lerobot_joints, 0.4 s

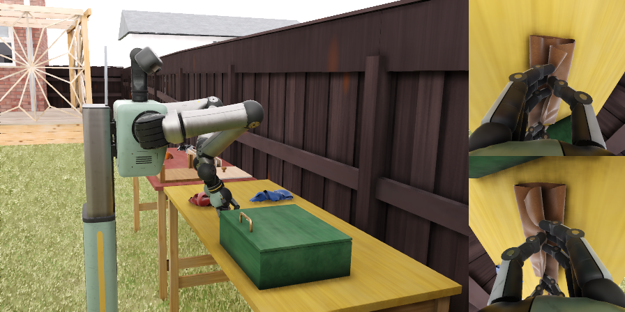R joints 103 6 -128 132 -70 -37 35, 410 -77 53, 47 0 -89, -89 0 -47, 0, tips 0 -10 145, 23 -3 145, 0 7 147, -23 -3 145. L joints 101 10 -125 130 -71 -36 29, 422 78 54, 45 1 -89, 89 0 45, 0, tips 0 10 145, 23 3 145, 0 -7 149, -23 2 145. Torso joints 750. Base. Camera -126 -1734 634, 31 94 -18, 95 -31 1
{"right_j1.pos": 102.6, "right_j2.pos": 6.1, "right_j3.pos": -127.8, "right_j4.pos": 132.1, "right_j5.pos": -69.6, "right_j6.pos": -37.3, "right_j7.pos": 34.5, "right_grip.pos": 0, "right_thumb_x.pos": 0.0, "right_thumb_y.pos": -10.2, "right_thumb_z.pos": 145.3, "right_index_x.pos": 23.0, "right_index_y.pos": -3.4, "right_index_z.pos": 145.2, "right_middle_x.pos": 0.0, "right_middle_y.pos": 6.9, "right_middle_z.pos": 147.5, "right_ring_x.pos": -23.0, "right_ring_y.pos": -3.3, "right_ring_z.pos": 144.6, "left_j1.pos": 100.7, "left_j2.pos": 10.1, "left_j3.pos": -124.7, "left_j4.pos": 130.0, "left_j5.pos": -70.8, "left_j6.pos": -35.7, "left_j7.pos": 28.7, "left_grip.pos": 0, "left_thumb_x.pos": 0.0, "left_thumb_y.pos": 10.1, "left_thumb_z.pos": 145.2, "left_index_x.pos": 23.0, "left_index_y.pos": 3.3, "left_index_z.pos": 145.1, "left_middle_x.pos": 0.0, "left_middle_y.pos": -7.0, "left_middle_z.pos": 148.9, "left_ring_x.pos": -23.0, "left_ring_y.pos": 2.2, "left_ring_z.pos": 145.2, "t1.pos": 749.8, "forward.pos": 0.0, "left.pos": 0.0, "turn_left.pos": 0.0}

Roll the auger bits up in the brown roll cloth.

{"right_j1.pos": 102.5, "right_j2.pos": 9.1, "right_j3.pos": -126.3, "right_j4.pos": 131.9, "right_j5.pos": -67.0, "right_j6.pos": -32.3, "right_j7.pos": 29.4, "right_grip.pos": 0, "right_thumb_x.pos": 0.0, "right_thumb_y.pos": -1.6, "right_thumb_z.pos": 141.6, "right_index_x.pos": 23.0, "right_index_y.pos": -3.7, "right_index_z.pos": 145.1, "right_middle_x.pos": 0.0, "right_middle_y.pos": -0.3, "right_middle_z.pos": 144.9, "right_ring_x.pos": -23.0, "right_ring_y.pos": -3.6, "right_ring_z.pos": 144.5, "left_j1.pos": 100.2, "left_j2.pos": 11.9, "left_j3.pos": -123.5, "left_j4.pos": 129.5, "left_j5.pos": -69.0, "left_j6.pos": -31.5, "left_j7.pos": 25.3, "left_grip.pos": 0, "left_thumb_x.pos": 0.0, "left_thumb_y.pos": 1.6, "left_thumb_z.pos": 141.6, "left_index_x.pos": 23.0, "left_index_y.pos": 3.0, "left_index_z.pos": 145.1, "left_middle_x.pos": 0.0, "left_middle_y.pos": 2.4, "left_middle_z.pos": 145.3, "left_ring_x.pos": -23.0, "left_ring_y.pos": 3.0, "left_ring_z.pos": 144.8, "t1.pos": 749.8, "forward.pos": 0.0, "left.pos": -0.1, "turn_left.pos": 0.0}
